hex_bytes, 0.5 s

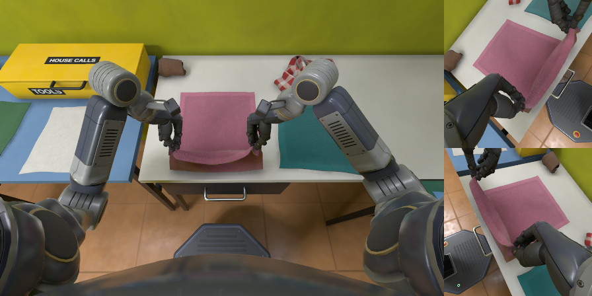R 102 504 273, 1 90 -44, -56 37 74, 0, tips 20 47 121, 21 60 127, 4 52 124, -13 49 122, -27 51 109. L -137 502 272, -1 90 -44, -42 -41 -81, 0, tips 16 -40 125, 22 -53 126, 8 -52 126, -13 -47 122, -28 -49 110. Base. Head 0 62. Camera 1400, 0 88 47, 100 0 0

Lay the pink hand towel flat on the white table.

6D59AC80CB15A0787EFFF80080080080080080080080080080080080080080080071C62880E49895D6E3FFF800800800800800800800800800800800800800800800800800800800800
